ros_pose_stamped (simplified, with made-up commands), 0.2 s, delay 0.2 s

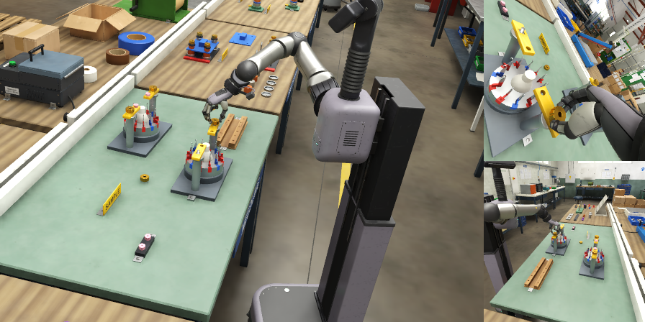R 440 -179 172, -1 0 -100, 99 15 -1, 22, tips 12 22 104, 20 57 105, 6 57 105, -8 36 47. Base. Camera 602 1470 1000, -14 -85 -51, -99 10 11
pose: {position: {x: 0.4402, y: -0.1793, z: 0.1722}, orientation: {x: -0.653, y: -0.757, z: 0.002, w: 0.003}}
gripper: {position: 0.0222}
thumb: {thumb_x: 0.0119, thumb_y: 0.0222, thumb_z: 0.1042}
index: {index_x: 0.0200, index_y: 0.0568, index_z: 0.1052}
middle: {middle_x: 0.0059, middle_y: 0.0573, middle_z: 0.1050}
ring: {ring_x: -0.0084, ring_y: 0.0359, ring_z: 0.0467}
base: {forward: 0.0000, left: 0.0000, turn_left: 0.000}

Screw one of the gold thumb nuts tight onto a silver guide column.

pose: {position: {x: 0.4419, y: -0.1793, z: 0.1728}, orientation: {x: -0.926, y: -0.379, z: -0.002, w: 0.002}}
gripper: {position: 0.0072}
thumb: {thumb_x: 0.0164, thumb_y: 0.0488, thumb_z: 0.0937}
index: {index_x: 0.0182, index_y: 0.0417, index_z: 0.1011}
middle: {middle_x: 0.0049, middle_y: 0.0447, middle_z: 0.1000}
ring: {ring_x: -0.0083, ring_y: 0.0355, ring_z: 0.0470}
base: {forward: 0.0001, left: 0.0000, turn_left: 0.000}
